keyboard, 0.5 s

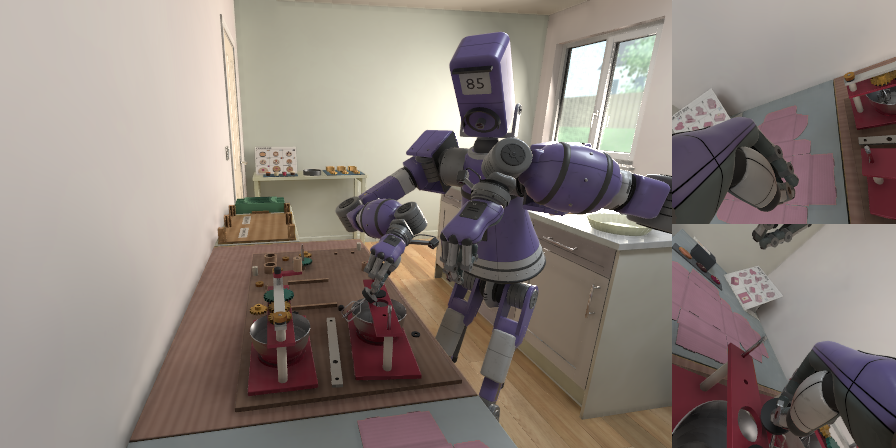R 92 384 788, -41 88 -24, -36 -40 -84, 0, tips 17 39 124, 16 56 125, 7 45 63, -10 43 56. L 215 269 605, 0 100 0, 76 0 65, 0, tips 14 -41 124, 24 -50 125, 6 -50 125, -10 -41 61. Base. Camera 542, 0 28 96, 100 0 0

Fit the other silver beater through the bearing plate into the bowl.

R> a11 r8 s1 i1 q2 l8
